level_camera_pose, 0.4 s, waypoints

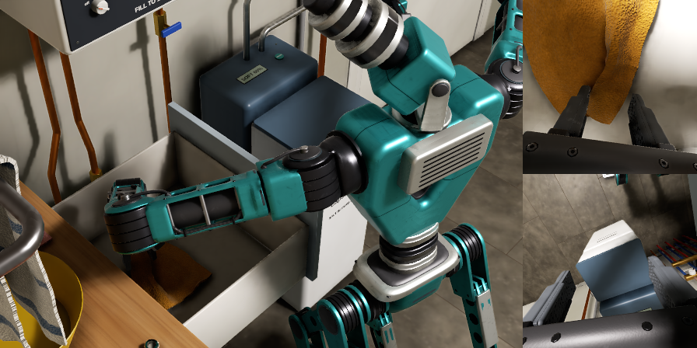R 263 1023 1413, 0 100 0, -84 0 -54, 94. L -265 1354 1086, -1 100 0, -87 -1 -49, 50. Camera 2041, 0 71 71, 100 0 0
R566756603500600500416500446094 L434838522499600500413499451050

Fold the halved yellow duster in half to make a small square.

L437843518499600500413499451055
